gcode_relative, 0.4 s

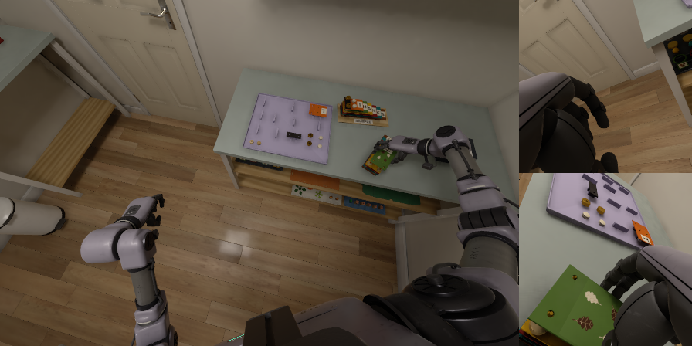R 389 -669 73, 3 0 -100, 85 53 2, 70, tips 15 3 124, 24 88 125, 5 89 125, -12 43 56, -28 40 51. L 409 299 146, 0 0 -100, -99 15 0, 15, tips 15 -25 109, 23 -67 109, 5 -43 74, -11 -40 66, -27 -38 59. Base. Head -17 69. Camera 213 -16 784, 34 -11 -93, -29 -96 0

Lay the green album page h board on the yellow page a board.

T1 G91 G1 X-0.1 Y-0.1 Z-4.2 A0.0 B0.0 C0.0 S55.3
T2 G91 G1 X0.0 Y0.0 Z0.0 A0.0 B0.0 C0.0 S15.2
